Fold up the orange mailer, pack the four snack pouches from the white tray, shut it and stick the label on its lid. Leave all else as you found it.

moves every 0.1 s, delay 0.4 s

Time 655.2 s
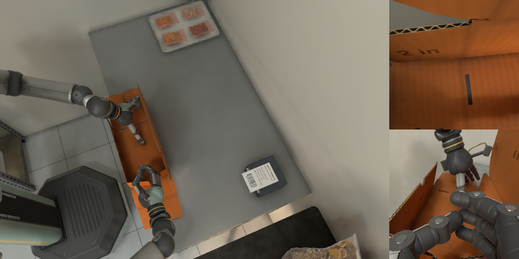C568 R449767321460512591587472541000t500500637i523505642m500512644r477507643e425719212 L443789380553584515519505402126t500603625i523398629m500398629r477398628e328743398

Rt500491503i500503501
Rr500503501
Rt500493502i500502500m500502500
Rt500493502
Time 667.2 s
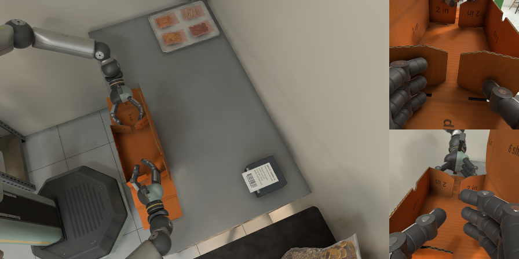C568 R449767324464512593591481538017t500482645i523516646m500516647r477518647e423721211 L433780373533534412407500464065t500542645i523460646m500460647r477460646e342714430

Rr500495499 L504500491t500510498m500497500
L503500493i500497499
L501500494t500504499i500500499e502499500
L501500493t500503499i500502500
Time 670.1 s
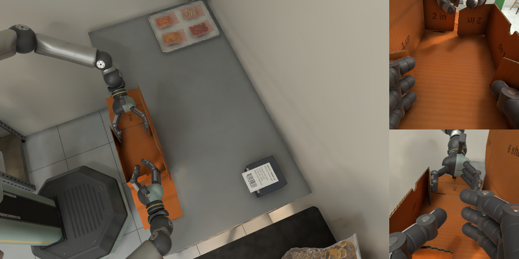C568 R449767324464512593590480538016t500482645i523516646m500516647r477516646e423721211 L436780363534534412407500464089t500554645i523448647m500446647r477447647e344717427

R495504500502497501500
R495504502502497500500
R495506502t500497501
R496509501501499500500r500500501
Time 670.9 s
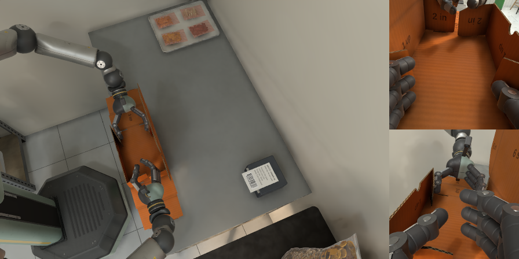C568 R448767324460510591588477541015t500484645i523515646m500516647r477514646e425720213 L436780363534534412407500464090t500554645i523447647m500446647r477446647e344717427

hold
hold
Rt500496500 L495500516
Rr500500499 L489500532t500502500i500498500m500499500
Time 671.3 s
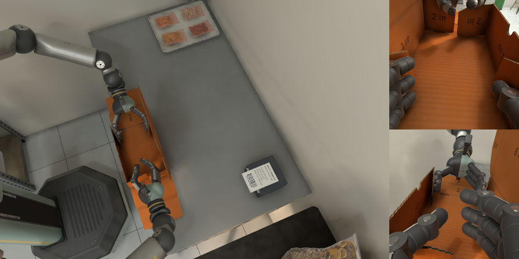C568 R448768324459511591588478542015t500484645i523516646m500516647r477516647e426720214 L436780362534534412407500464090t500554645i523447647m500446647r477446647e344717427

Rt500496500 L485500542t500505500i500495500m500496500r500497500
L484499542500499500500t500499500i500500499m500501500r500500499
Rt500495501r500501500 L483497538500496500500t500495500i500504500m500504500r500504500
L483496530499492500500i500508500m500507500r500508500
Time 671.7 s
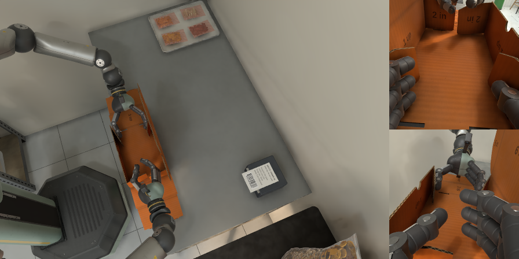C568 R448768324459513591588478542015t500483645i523515646m500516647r477515647e426720214 L435780367534535412407500464090t500554645i523447647m500446647r477446647e343716428

Rt500495501r500502501 L483495520499487500500i500505500m500504500r500505500
L484494514499483500500i500504500m500504500r500504500
Rr500502501 L485492512498482500500i500503500m500504500r500503500
Rt500494502r500502501 L486492512498482500500r500503500e452489502
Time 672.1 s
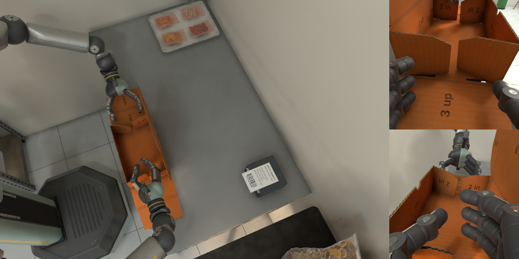C568 R448768325459513590588478543015t500483644i523515646m500516647r477515646e426720214 L427779384538534414408500460088t500553645i523448647m500447647r477447647e337711433

L486492511498482500500t500497500
L486493509498482499500i500502500m500502500r500502500
L484495508498482499500t500487500i500507500m500506500r500507500
L484497506497482499500t500499500i500501500m500501500r500501500
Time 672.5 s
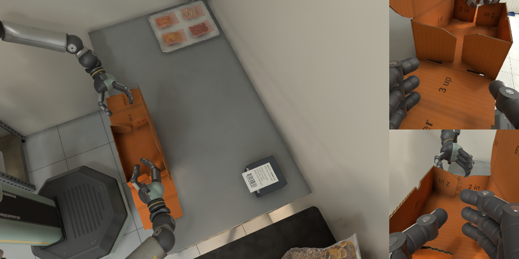C568 R448768325459513590588478543015t500483644i523515646m500516647r477516646e426720214 L421776391557533425421499439081t500551645i523452647m500452647r477452647e316709434

L484500503496482499500t500495500i500502500m500503500r500503500
L483504500496482499500t500504500i500497500m500497500r500497500
L482507497496482498500
L481509496495482498500
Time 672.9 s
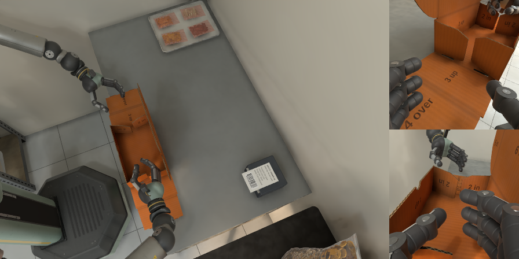C568 R448768325459513590588478543017t500482645i523516646m500516647r477517647e426720214 L414774395575531442440497420072t500545645i523456647m500456647r477456647e299703434

L482509496494482497500
Rt500496501r500500499 L482510495495482497500
Rt500496500 L481511494495482498500
L481510495495483498500
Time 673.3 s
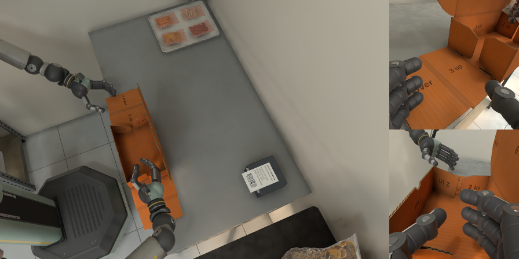C568 R448768325459513590588478543017t500482645i523516646m500516647r477517647e426720214 L406775395589526463463492407074t500547646i523455647m500455647r477455647e289701431

L482510496495483498500
L483510495495482498500
Rr500501501 L484511494494483498500
L486513493494483498500
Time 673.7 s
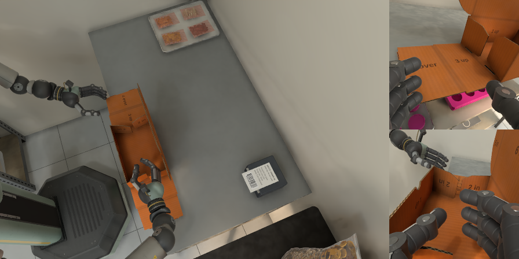C568 R448768325459513590588478543016t500482645i523515646m500516647r477516646e426720214 L398779394597521486489486402076t500547646i523454647m500454647r477454647e279707421

L492515491493483498500e492525458
Rt500494501 L499518489492483497500e499528455
L507521487492484496500
L511525484491485496500
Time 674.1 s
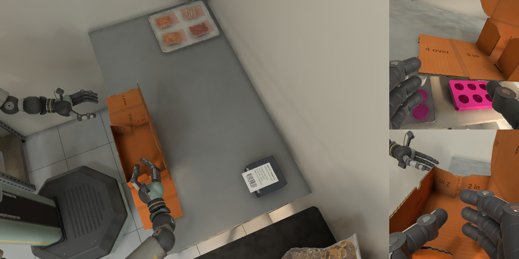C568 R448768325459513590588478543015t500483644i523515646m500516647r477516646e426720214 L390784393598518509513477403076t500547646i523454647m500454647r477454647e271715407

L515526483490485496500
L518524486491487497500
Rt500494502 L528516497494491498500
L535507509498496500500
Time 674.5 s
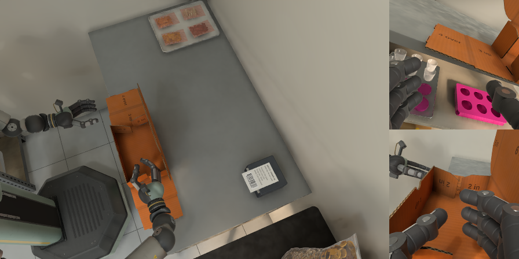C568 R448768325459513590588478543015t500483644i523516646m500516647r477516647e426720214 L390792388594515531534465413076t500548646i523454647m500454647r477454647e270727388

L526497512505500503500
L510490508512503507500
Rt500495501 L502486505515504508500e496495520
L501485505516505508500
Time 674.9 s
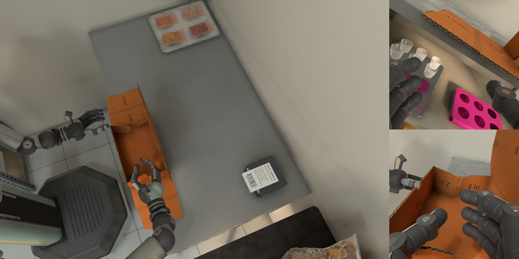C568 R448768325459513590588478543016t500483645i523516646m500516647r477516647e426720214 L400800384588515544546454424076t500548646i523454647m500454647r477454647e279739368

L502485504516505508500
L503485503516505508500
L504484502515506507500t500500499
L505484501515506507500
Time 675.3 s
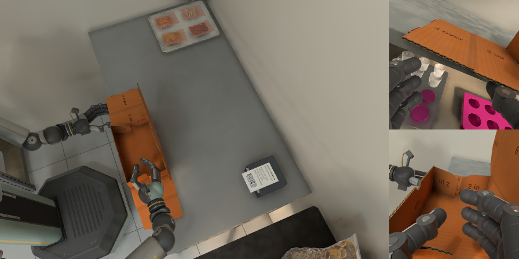C568 R448768325459513590588478542017t500482645i523515646m500516647r477516647e426720214 L404795388589515543546473415076t500548646i523454647m500454647r477454647e282740373

Rt500495500r500500499 L506484500515506508500t500501499
L506484500515506508500
Rt500496500 L506484499514506507500t500503500
L508485499514507507500
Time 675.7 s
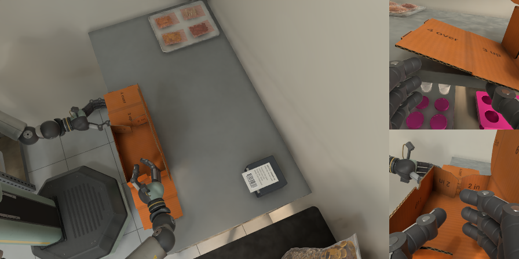C568 R448768324459513590588478543017t500482645i523516646m500516647r477516647e426720214 L405789389590516540540499408075t500546645i523454647m500454647r477454647e280737381

Rt500495501 L511486500513509506500t500503500
Rr500501501 L513487501512511505500t500503500e507490528
L514487501512512505500e508489530
Rr500501501 L514488500513512505500e509489528
